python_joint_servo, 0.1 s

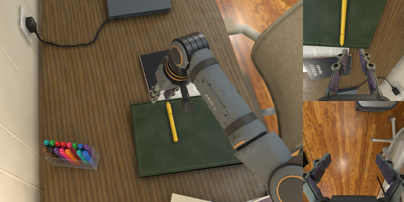R joints 0 0 116 0 -115 0, 423 -216 819, 0 0 -100, 0 100 0, 106. L joints 24 49 64 33 -86 -9, 514 623 850, 8 24 -97, -18 96 22, 30. Torso joints 710. Camera 145 701 1587, 44 -6 -90, -17 -99 -2
right.servo_j([0.005, -0.001, 2.028, -0.003, -2.015, -0.002])
right.gripper.move(0.106)
left.servo_j([0.414, 0.859, 1.124, 0.580, -1.497, -0.164])
left.gripper.move(0.030)
torso.move(0.710)

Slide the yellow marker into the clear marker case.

right.servo_j([0.006, -0.001, 2.027, -0.002, -2.015, -0.001])
left.servo_j([0.603, 0.754, 0.895, 0.495, -1.578, -0.399])
